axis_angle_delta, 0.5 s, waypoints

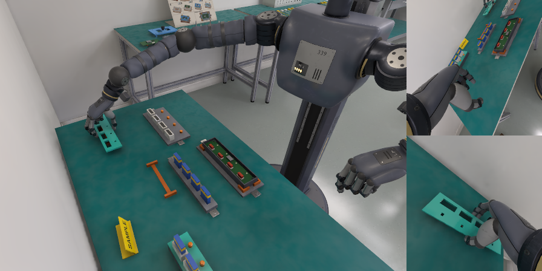R 701 -461 30, 0 0 -100, 99 -15 0, 53, tips 15 12 124, 23 80 125, 6 80 125, -10 40 62, -21 40 56. L 410 317 182, -1 1 -100, -74 67 1, 27, tips 15 -18 124, 15 -76 125, 7 -43 74, -10 -40 66, -21 -39 59. Base. Camera 919 356 646, -51 -57 -64, -75 66 1

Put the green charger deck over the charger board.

right position: -4.1 6.8 3.2; gripper: 3.9; thumb: 0.0 1.6 -0.2; index: 0.0 -0.8 0.0; middle: 0.0 -0.9 -0.2; ring: 0.0 0.1 -0.4; little: 0.0 0.1 -0.3
left position: 0.0 0.0 0.0; gripper: 2.7; thumb: 0.0 0.0 0.0; index: 0.0 0.0 0.0; middle: 0.0 0.0 0.0; ring: 0.0 0.0 0.0; little: 0.0 0.0 0.0
base: 0.0 0.0 0.0
